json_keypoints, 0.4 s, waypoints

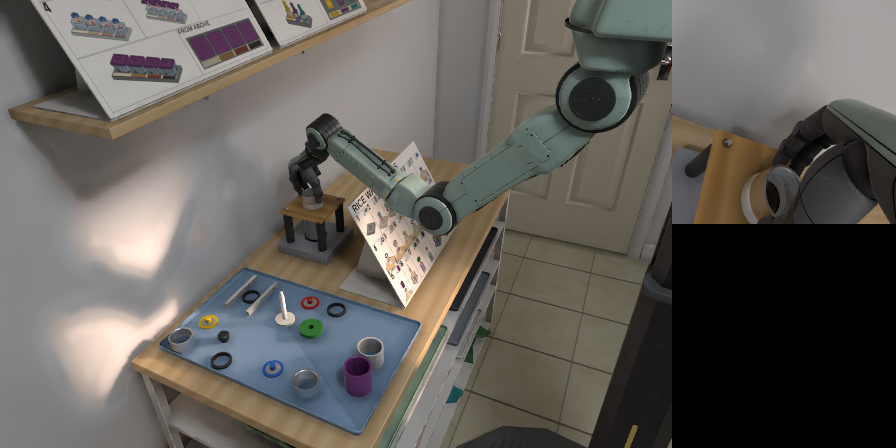R 784 -62 178, -4 -16 -99, 95 -30 1, 53, tips 19 18 149, 31 89 150, 8 92 150, -13 52 67. Base. Camera -70 902 877, 53 -66 -53, -80 -59 -6
{"arm": {"points": [789.1, -42.7, 296.5, 749.0, -51.4, 177.9, 819.1, -73.2, 178.6], "thumb": [19.3, 18.1, 148.7], "index": [31.2, 89.4, 150.2], "middle": [8.3, 91.7, 149.7], "ring": [-13.3, 51.8, 67.1]}, "base": [0.0, 0.0, 0.000]}

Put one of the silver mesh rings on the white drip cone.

{"arm": {"points": [789.0, -42.7, 320.2, 743.9, -49.9, 201.5, 824.3, -74.9, 202.3], "thumb": [19.3, 11.6, 148.7], "index": [31.2, 97.8, 150.3], "middle": [8.3, 98.2, 149.7], "ring": [-13.3, 50.8, 71.1]}, "base": [-0.1, 0.0, 0.000]}
